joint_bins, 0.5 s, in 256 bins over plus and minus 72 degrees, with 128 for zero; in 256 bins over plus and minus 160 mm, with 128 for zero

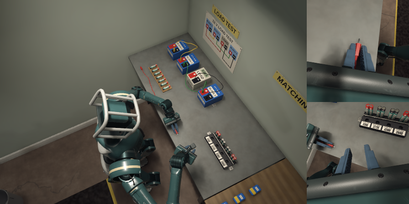R joints 83 63 -64 133 -97 69 27, 417 -135 222, 47 47 -75, 71 -71 0, 30. L joints 18 38 -32 125 -116 73 -25, 375 72 17, 18 -66 -73, -96 -26 0, 13. Torso joints 374. Base. Camera 251 -504 1471, 0 50 -87, 98 -15 -9

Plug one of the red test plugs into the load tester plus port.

128 128 128 128 128 128 128 68 140 128 131 136 134 139 138 0 128 128 128 128
